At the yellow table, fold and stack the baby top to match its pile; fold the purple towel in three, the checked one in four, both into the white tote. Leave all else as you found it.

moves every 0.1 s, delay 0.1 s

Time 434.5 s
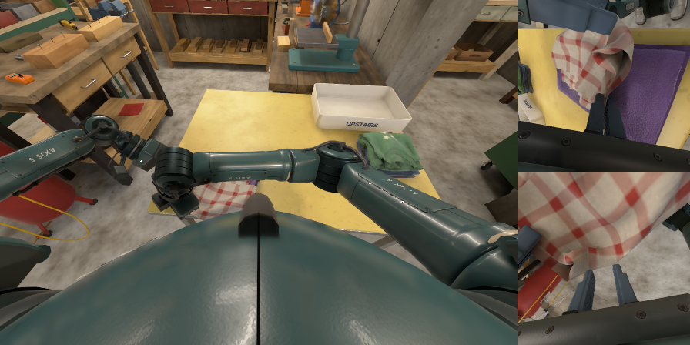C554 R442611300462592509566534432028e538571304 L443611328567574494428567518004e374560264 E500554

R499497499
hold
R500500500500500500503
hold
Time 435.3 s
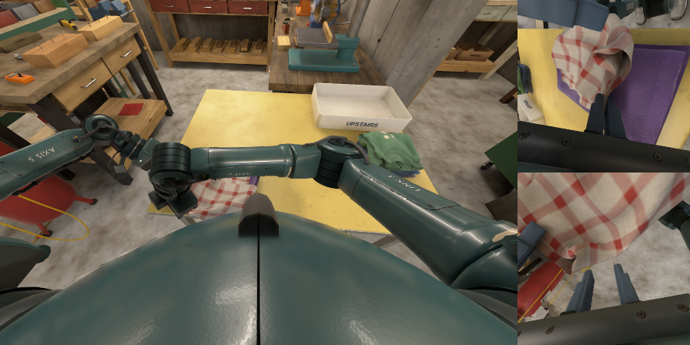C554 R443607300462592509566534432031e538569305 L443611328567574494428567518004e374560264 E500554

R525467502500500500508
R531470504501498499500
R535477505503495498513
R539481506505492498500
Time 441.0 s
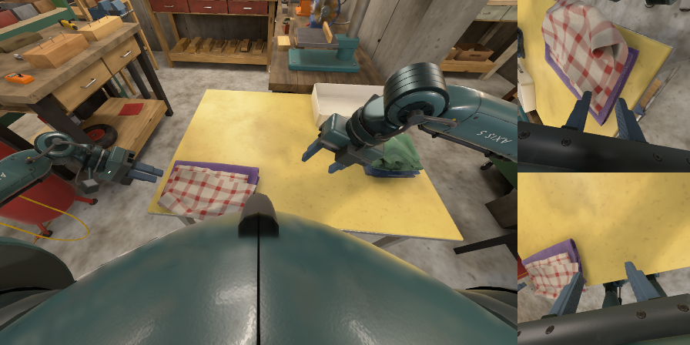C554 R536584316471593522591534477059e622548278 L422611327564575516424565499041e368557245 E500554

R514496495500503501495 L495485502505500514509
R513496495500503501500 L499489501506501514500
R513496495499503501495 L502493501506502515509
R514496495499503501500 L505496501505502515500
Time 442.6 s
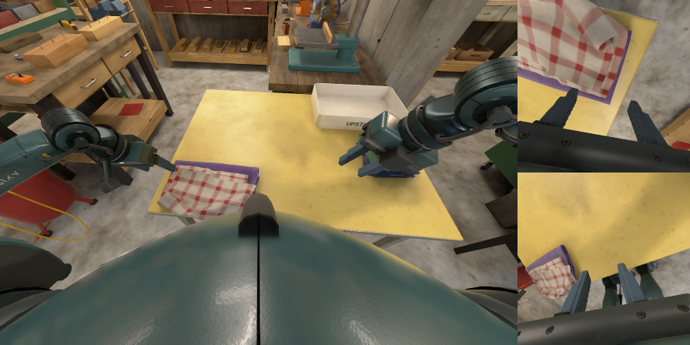C554 R550579310470593522587536467042e631542260 L428604328519593532402516512076e370560252 E500554

L498519494494501501500
L497524491492501501500
L497525490493501501500
L497522489494501500500
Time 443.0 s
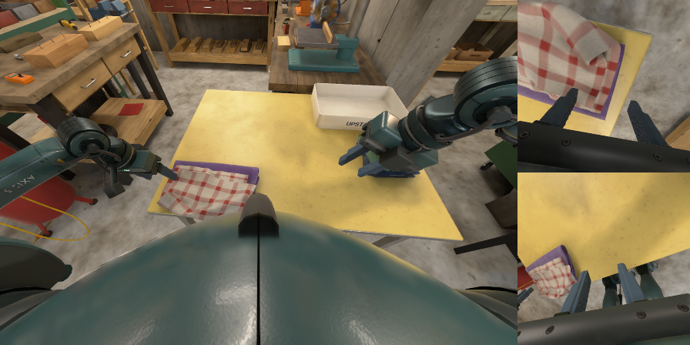C554 R550579310470593522587536467042e631542260 L426612325518596523402515512076e371562252 E500554

L497517489
L497512487
L496506484
L495501482
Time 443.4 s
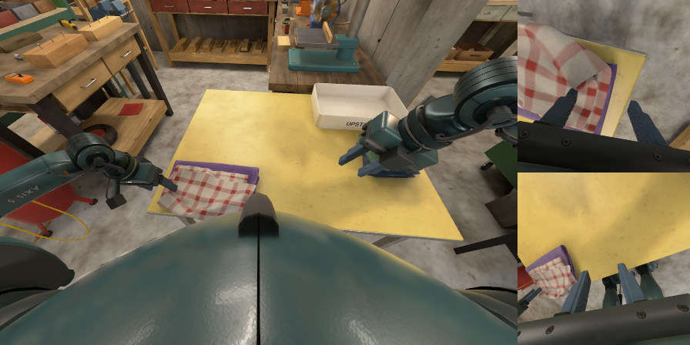C554 R550579310470593522587536467042e631542260 L425619320518597519402516512076e370562250 E500554

L495499481
L494499480
L494500479
L494500479
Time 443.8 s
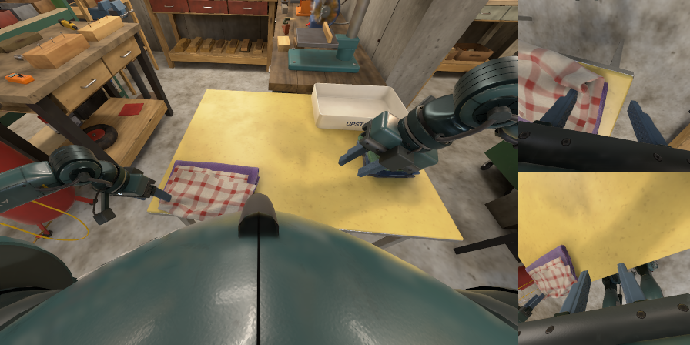C554 R550579310470593522587536467042e631542260 L423619311518596519402516512076e367552244 E500554

L493501477
L492501478
L494500483
L497497490
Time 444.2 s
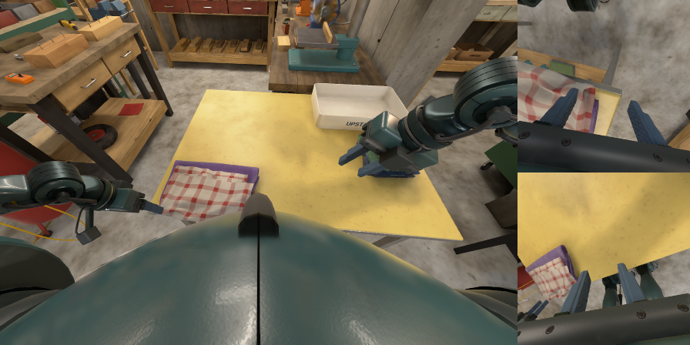C554 R550579310470593522587536467042e631542260 L420619302518596520402516511076e365536240 E500554

L499485497
L502473503
L504471509501500500500
L507477516502500500500
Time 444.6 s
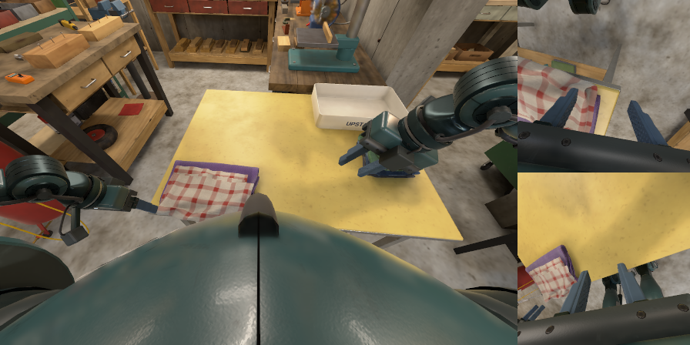C554 R550579310470593522587536467042e631542260 L420612301518596520402516511076e365527239 E500554

L511483531504500500500
L514488542505499499500
L513493539504499499500
L510497529503499500500
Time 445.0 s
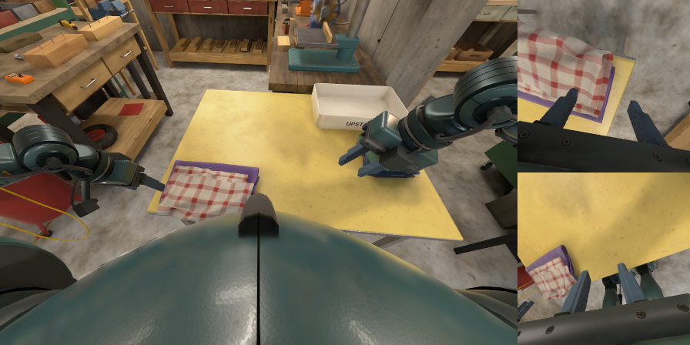C554 R550579310470593522587536467042e631542260 L425604317519595526402516512076e367551245 E500554

L506499515
L502500504501500500500
R500500500
hold
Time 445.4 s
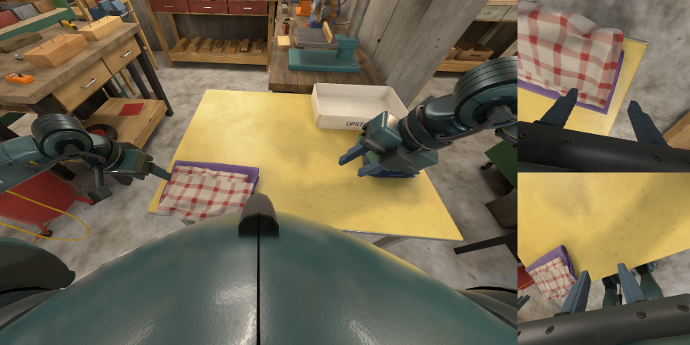C554 R550579311470593523587536467042e631542260 L427604321518594527402516512076e368557248 E500554

hold
hold
L509502503500500501504
L519504507500500503512
L531507513501500505500
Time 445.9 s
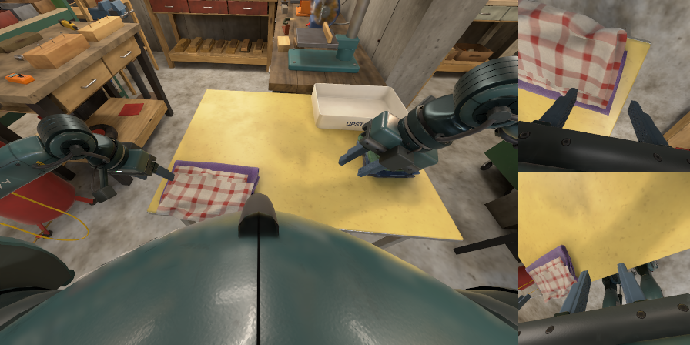C554 R550579311470593523587536467042e631542260 L429605322517595527402515512082e369559249 E500554

L539509516501500507510
L537510515501500508500
L528510511501500508500
L517512506501500505500
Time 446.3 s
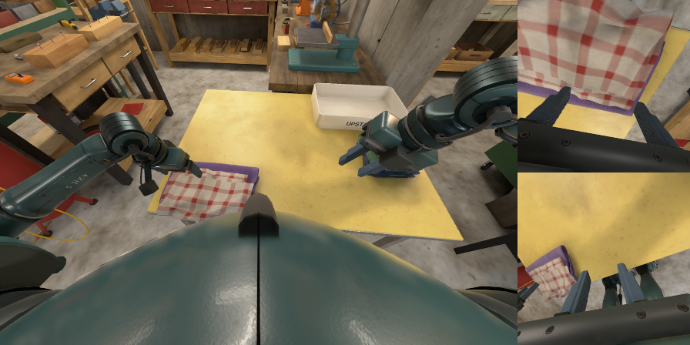C554 R550579311470593522587536467042e631542260 L444608328507596528401504512096e382576265 E500554

L509513503501500502500
L505514501
L504515501500500500503
L503516501
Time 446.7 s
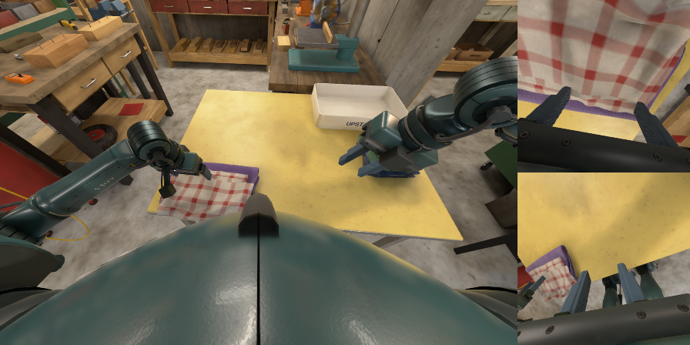C554 R550579311470593522587536467042e631542260 L449614329504596529401500512096e387580269 E500554

L502516500
L501512500
L501508500
L501504501500500500497
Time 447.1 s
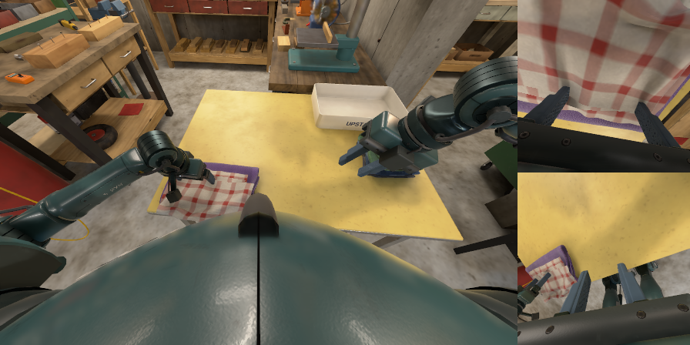C554 R550579311470593522587536467042e631542260 L449620329504596529401500512099e388582268 E500554

L500502503
L500501506
L501500508500500500508
L501500509
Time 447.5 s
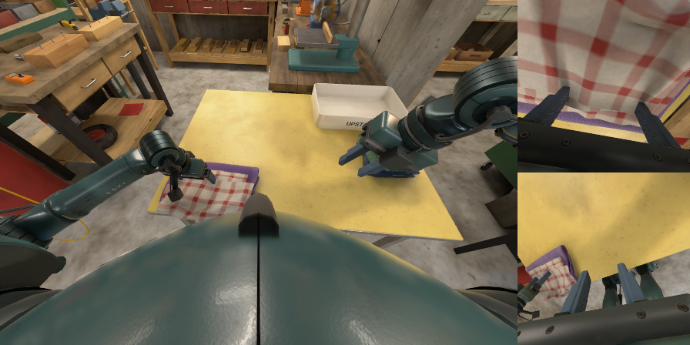C554 R550579311470593523587536467042e631542260 L450621332504596529401500512097e389582270 E500554

L501501509
L501501509
L501500509
L501500507
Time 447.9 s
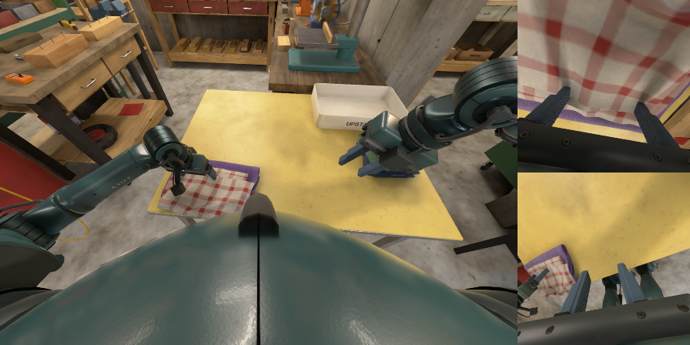C554 R550579311470593523587536467042e631542260 L450621335504596529401500512097e391583272 E500554

L500500505
L500496502
L500492501
L499486501e501499502
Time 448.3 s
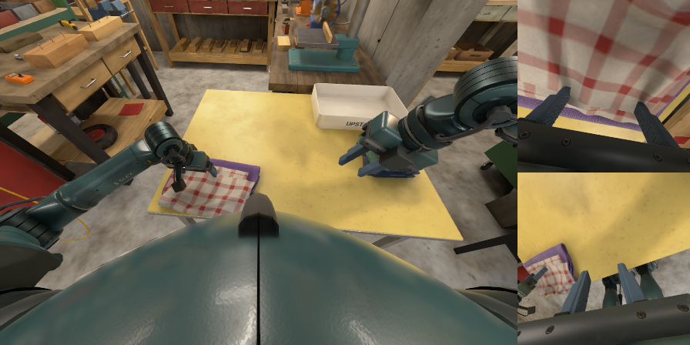C554 R550579311470593522587536467042e631542260 L450619337504596529401500512097e391582273 E500554

L497481500500500500493
L493481497501500497500
L486483494502500493483
L473486486501500491500
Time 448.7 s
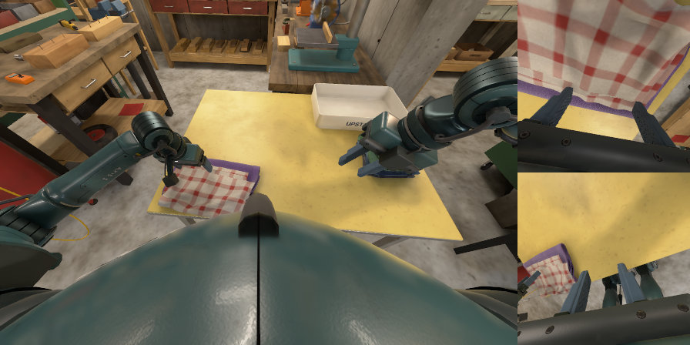C554 R550579311470593522587536467042e631542260 L448612336507595530401503512086e390581273 E500554

R500500500 L463487481501500491495
L465491482501500493500
L474494487501500496500e477476469
L487497494501500498500
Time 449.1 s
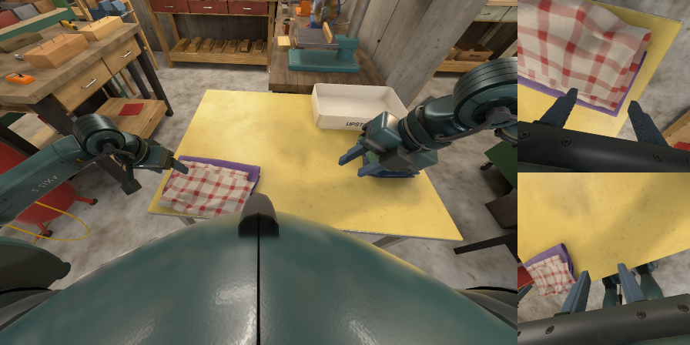C554 R551579311470593523587536467042e631542260 L434607329518593532402515512076e375569257 E500554

hold
hold
hold
hold
L499505503
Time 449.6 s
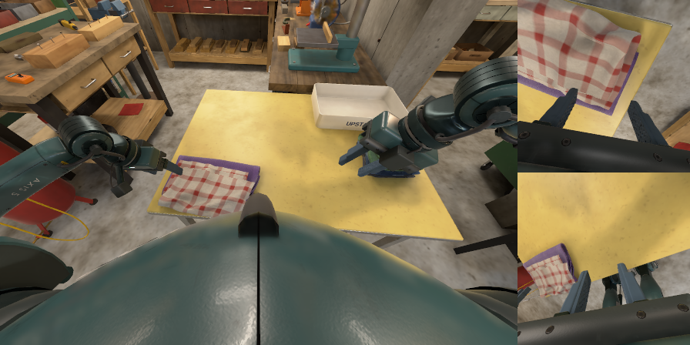C554 R550579311470593522587536467042e631542260 L432607328519593533402516512076e373566253 E500554

L498511507500501500496
L497517511500502500500
L497521512500502500500
L498521509500502500500
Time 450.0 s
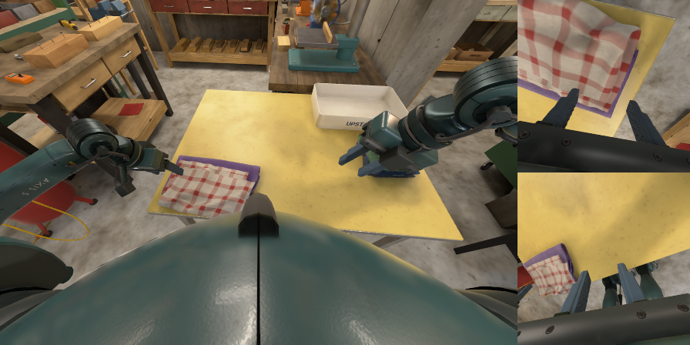C554 R550579311470593522587536467042e631542260 L431611331519593532402516514072e374568254 E500554

L500519505
L500517503
L500515502
L500511501
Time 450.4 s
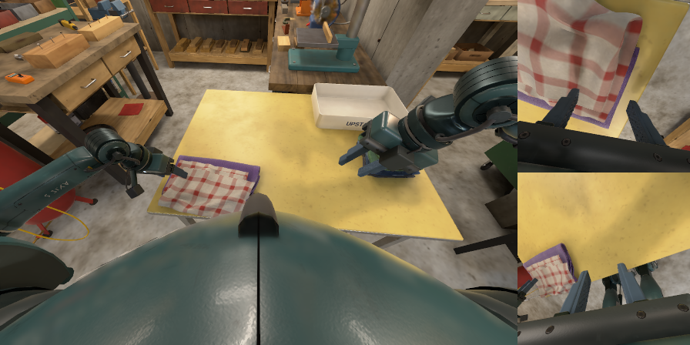C554 R550579311470593522587536467042e631542260 L431620333520593532402516515072e376572254 E500554

L500507500
hold
hold
hold
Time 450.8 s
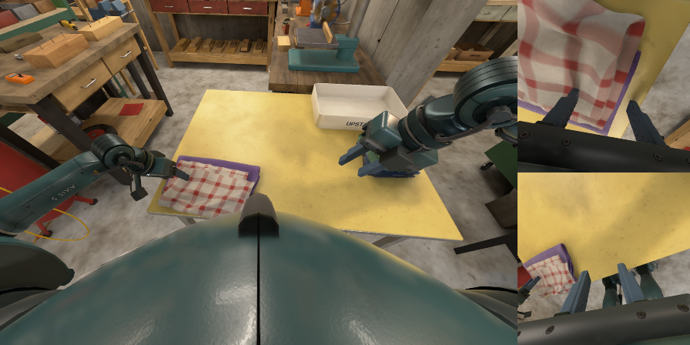C554 R550579311470593522587536467042e631542260 L431623334520593532402516515073e376573254 E500554

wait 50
L501502500500500501493
L503503500500500502487
L503503499500500502500
L502503499500500502494
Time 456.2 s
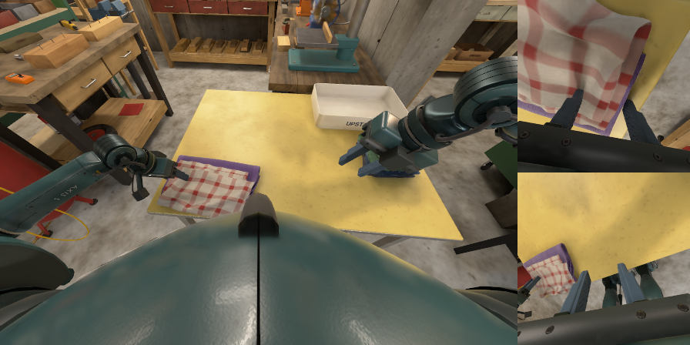C554 R550579311470593523587536467042e631542260 L432623334519593532402515515060e377574255 E500554

L503503499500500501500
L503503500500500500493
L504503499499500499500
L503503499499500499493
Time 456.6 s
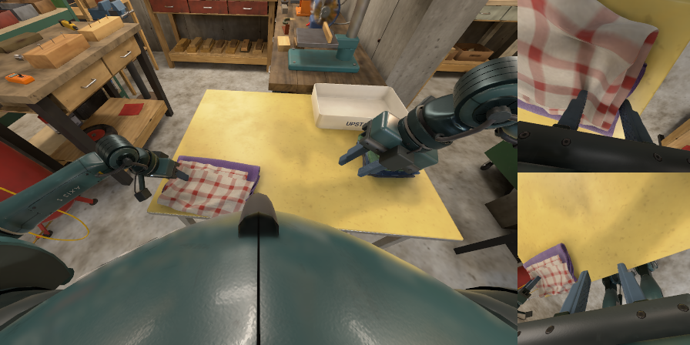C554 R550579311470593523587536467042e631542260 L433623333520593532402515515048e377574255 E500554

L503503500499500499500
L502503500499500499493
L503503499500500498500
L503504499500500498493
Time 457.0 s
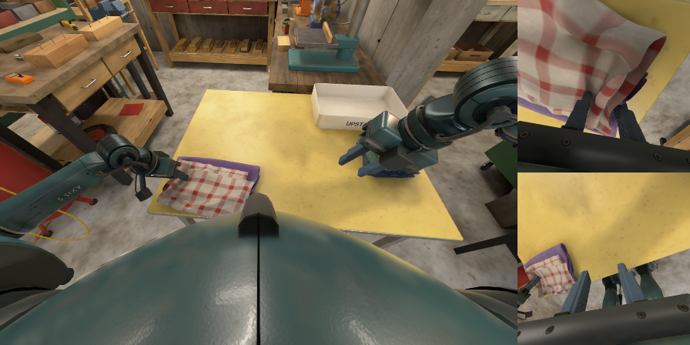C554 R550579311470593523587536467042e631542260 L434623333522592531403518516037e377575255 E500554

L504503499
L503504499499500499492
L504504499
L504504499499500499491
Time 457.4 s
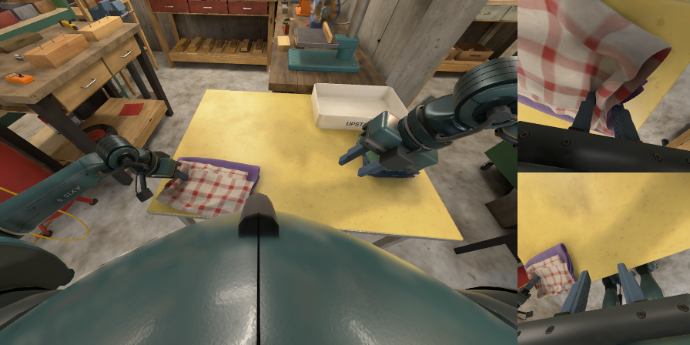C554 R550579311470593523587536467042e631542260 L436623333524592532403520516027e377575255 E500554

L505503499
L505504499499500500479
L505504499
L504505498
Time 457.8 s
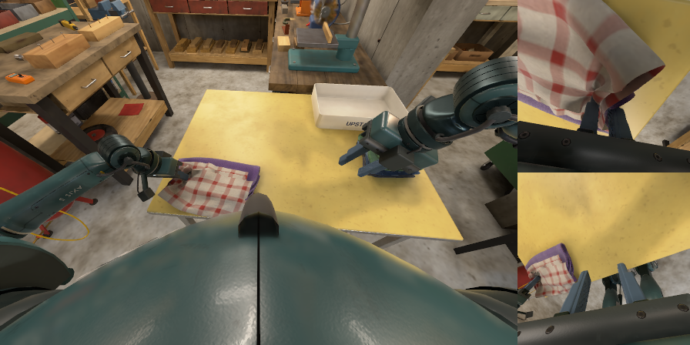C554 R550579311470593523587536467042e631542261 L437622333525592531403521515012e378575256 E500554

L503506499
hold
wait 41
L502502499
L502498499
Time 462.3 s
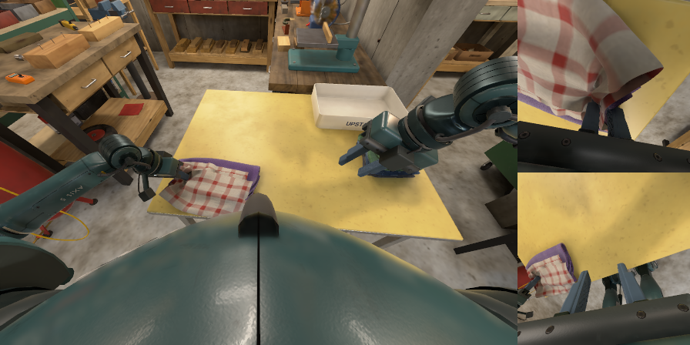C554 R550579311470593523587536467042e631542261 L438622333524592531403520515012e378576256 E500554

L502492500
L502484501
L503479501
L504476500
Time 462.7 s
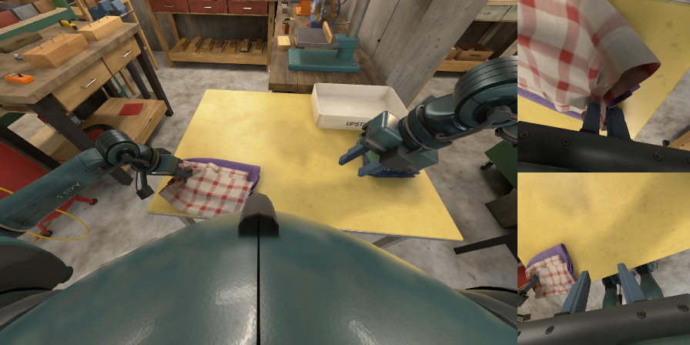C554 R551579311470593522587536467042e631542260 L439617332524592531403520515010e378574257 E500554

L507475499e502499507
L509474499
L511473498
L513473498
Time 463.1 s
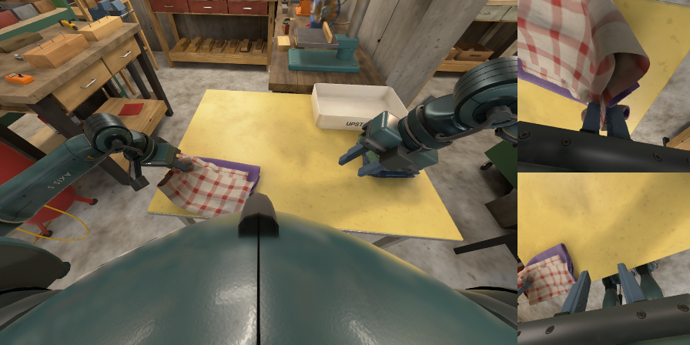C554 R550579311470593523587536467042e631542260 L441607332524592531403520516010e378573260 E500554

L511479498
L508486498
L504493499
L501498500
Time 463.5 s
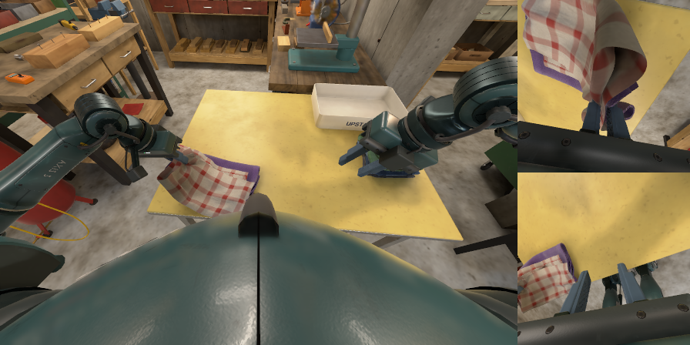C554 R550579311470593522587536467042e631542260 L446598331524592531403520516010e380573265 E500554

hold
hold
hold
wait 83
L504495500500499499500
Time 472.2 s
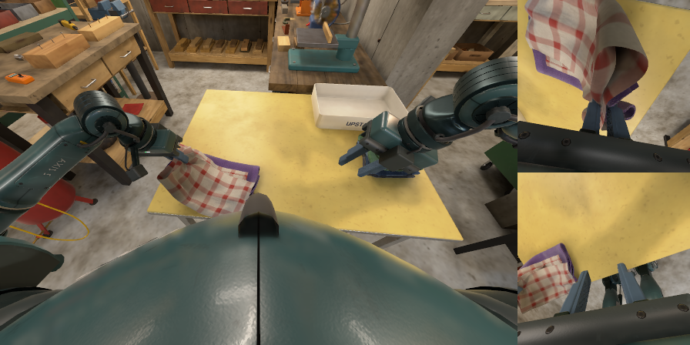C554 R550579311470593522587536467042e631542260 L446597331524592531403520516010e380573266 E500554

L508489499
L514480499500500498500
L519473498499500497500
L519470499499500497500
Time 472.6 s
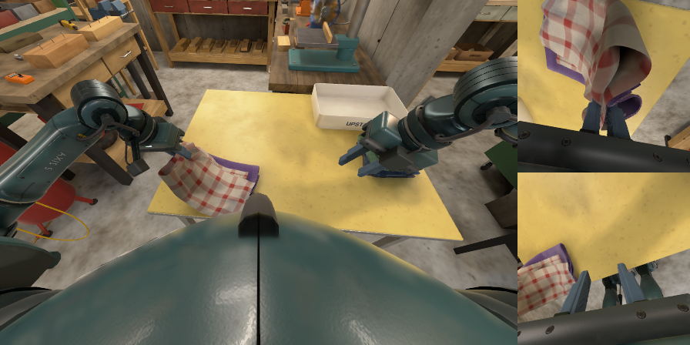C554 R551579311470593522587536467042e631542260 L450591331526591531404523515010e382573269 E500554

L518470500500500497500
L516469500500500496500
L514469500499499496500e506485520
L513467502499498496500e502479519
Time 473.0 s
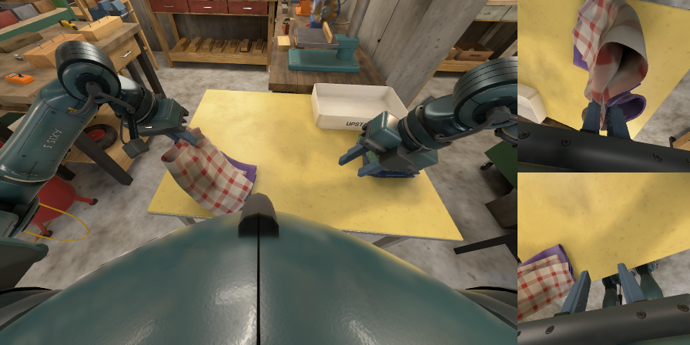C554 R550579311470593522587536467042e631542260 L459576330531590530405528514010e388568281 E500554

L513466503500497495500e502476517
L512465504500496494500e501475515
L509466506500496494500e501475513
L506468508501494494500e503480511
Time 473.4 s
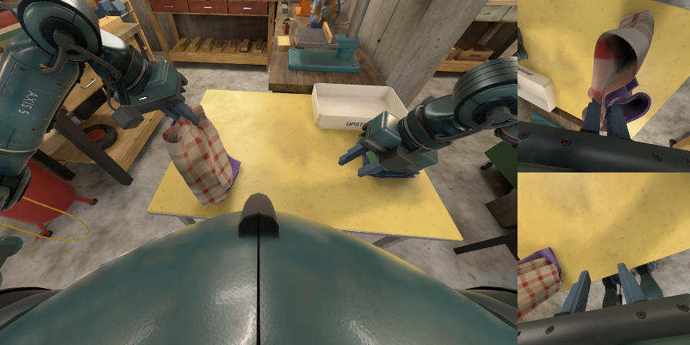C554 R550579311470593522587536467042e631542260 L463561332536588532407535509010e389557289 E500554

L503470511501492495500
L499472516501488495500
L497473521501485495500e503482508
L494476524501484495500e500478505
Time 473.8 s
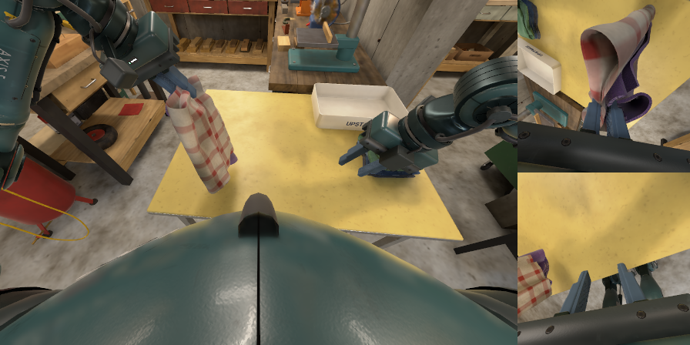C554 R550579311470593522587536467042e631542260 L464548338536585539409541494009e391550293 E500554

L492478525502484495500
L491482524502485496500
L491485523501484497500
L490488522501484498500
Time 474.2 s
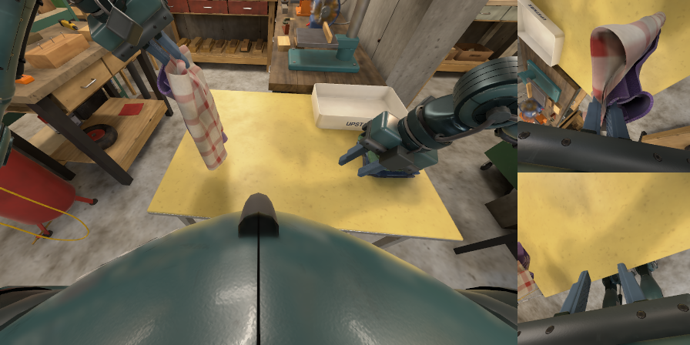C554 R550579311470593522587536467042e631542260 L461541348532582547414546477009e392546295 E500554

L489490520501484498500
L487491519501484498500
L487493518501484499500
L489495514501488499500
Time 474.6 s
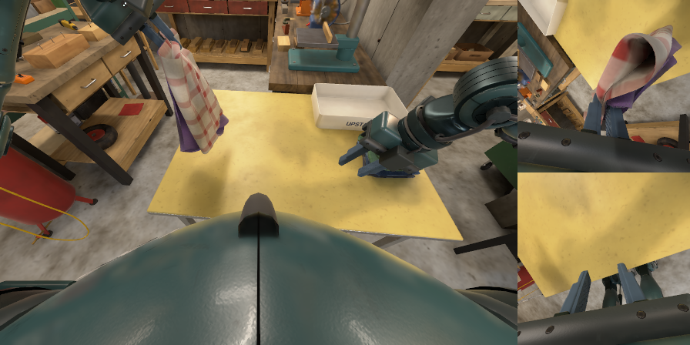C554 R550579311470593522587536467042e631542260 L455536357522581555424549458008e394542297 E500554

L492498510501492499500
hold
L499499501500498500500
hold
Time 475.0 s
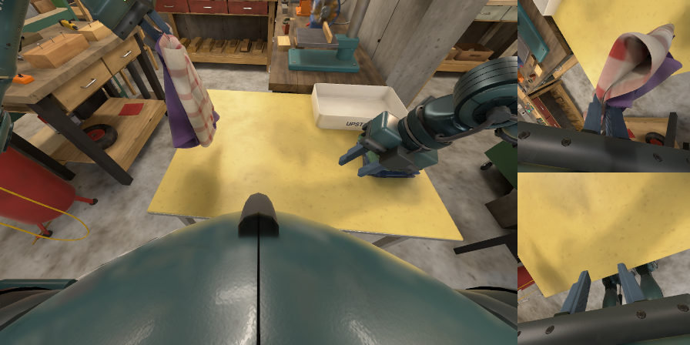C554 R551579311470593522587536467042e631542260 L453536360517580557429550451008e395541298 E500554

hold
hold
hold
L500500500
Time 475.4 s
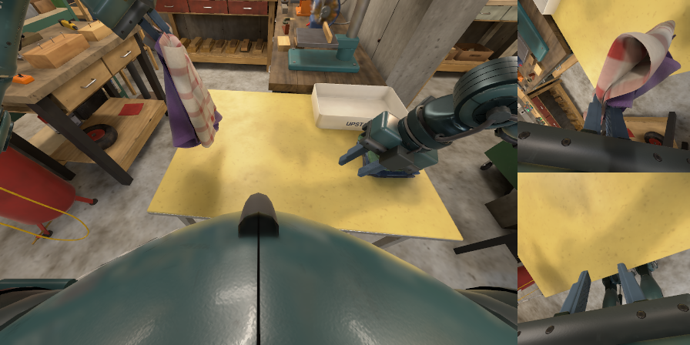C554 R551579311470593522587536467042e631542260 L453536360516580557429550450008e395541298 E500554

hold
hold
hold
hold
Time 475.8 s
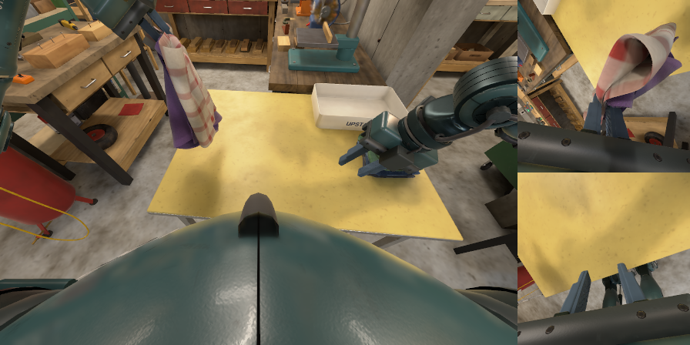C554 R550579311470593522587536467042e631542260 L453536360516580557429550450008e395541298 E500554

hold
hold
hold
hold
